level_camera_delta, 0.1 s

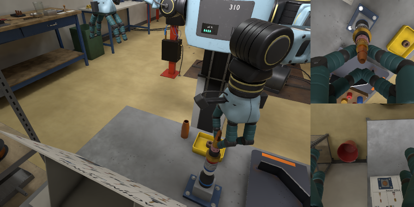R -183 206 724, 0 100 0, 88 0 -48, 112, tips 19 -66 131, 19 66 131, -19 66 131, -19 -66 131. L 165 316 291, 0 100 0, -8 0 100, 7, tips 19 11 130, 19 -12 130, -19 -5 127, -19 4 127. Base. Camera 554, 0 59 81, 100 0 0

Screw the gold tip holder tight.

R499501500t500500500i500500500m500500500r500500500 L498501499500504500493t500477487i500535476m500525483r500475483 B500500500
